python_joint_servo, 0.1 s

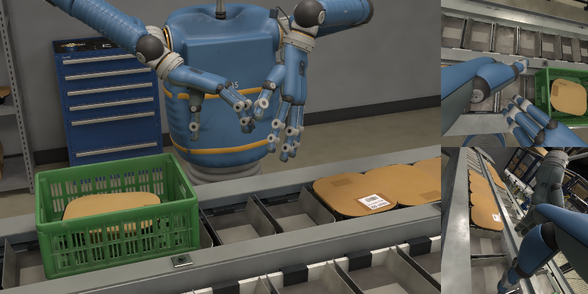R joints 150 48 27 116 -32 -16 -42, 646 -211 293, 24 16 -96, 53 81 26, 150, tips 26 -13 198, 37 162 200, 7 163 200, -22 164 194. L joints 110 12 84 66 -63 -71 86, 725 -148 364, -41 -65 -64, -76 -16 64, 60, tips 113 -139 138, 56 -213 171, 10 -238 169, -38 -225 162. Torso joints 338. Camera 2084 -663 876, -88 27 -39, 31 95 -3
right.servo_j([2.612, 0.834, 0.469, 2.024, -0.558, -0.276, -0.725])
right.gripper.move(0.150)
right.move_thumb(0.026, -0.013, 0.198)
right.move_index(0.037, 0.162, 0.200)
right.move_middle(0.007, 0.163, 0.200)
right.move_ring(-0.022, 0.164, 0.194)
left.servo_j([1.918, 0.203, 1.464, 1.152, -1.100, -1.238, 1.500])
left.gripper.move(0.060)
left.move_thumb(0.113, -0.139, 0.138)
left.move_index(0.056, -0.213, 0.171)
left.move_middle(0.010, -0.238, 0.169)
left.move_ring(-0.038, -0.225, 0.162)
torso.move(0.338)

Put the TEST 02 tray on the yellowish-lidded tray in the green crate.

right.servo_j([2.589, 0.670, 0.468, 2.073, -0.506, -0.124, -0.627])
right.move_index(0.037, 0.163, 0.200)
right.move_middle(0.007, 0.162, 0.200)
right.move_ring(-0.022, 0.163, 0.194)
left.servo_j([1.901, 0.234, 1.451, 1.131, -1.090, -1.288, 1.317])
left.gripper.move(0.061)
left.move_thumb(0.113, -0.140, 0.138)
left.move_index(0.057, -0.218, 0.165)
